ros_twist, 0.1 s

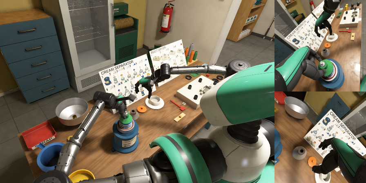R 601 57 938, 0 0 -100, 83 56 0, 68, tips 15 6 125, 23 88 126, 6 90 126, -10 40 66, -21 39 60. L 457 221 972, -11 -24 -96, -90 43 0, 17, tips 15 -24 124, 15 -67 125, 7 -45 63, -10 -43 56, -22 -42 51. Camera -80 401 1586, 70 -31 -64, -36 -93 6

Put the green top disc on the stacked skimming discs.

right_twist: {linear: {x: -0.008, y: 0.135, z: -0.157}, angular: {x: -0.01, y: -0.01, z: 0.06}}
right_gripper: {position: 0.063}
right_thumb: {thumb_x: 0.000, thumb_y: 0.000, thumb_z: 0.000}
right_index: {index_x: 0.000, index_y: 0.000, index_z: 0.000}
right_middle: {middle_x: 0.000, middle_y: -0.047, middle_z: 0.000}
right_ring: {ring_x: 0.000, ring_y: 0.000, ring_z: 0.000}
right_little: {little_x: 0.000, little_y: 0.000, little_z: 0.000}
left_twist: {linear: {x: 0.006, y: -0.006, z: 0.138}, angular: {x: 0.00, y: 0.04, z: 0.09}}
left_gripper: {position: 0.025}
left_thumb: {thumb_x: 0.000, thumb_y: 0.045, thumb_z: 0.000}
left_index: {index_x: -0.001, index_y: -0.070, index_z: 0.000}
left_middle: {middle_x: 0.000, middle_y: 0.010, middle_z: 0.041}
left_ring: {ring_x: 0.001, ring_y: 0.011, ring_z: 0.021}
left_little: {little_x: 0.000, little_y: 0.000, little_z: 0.000}
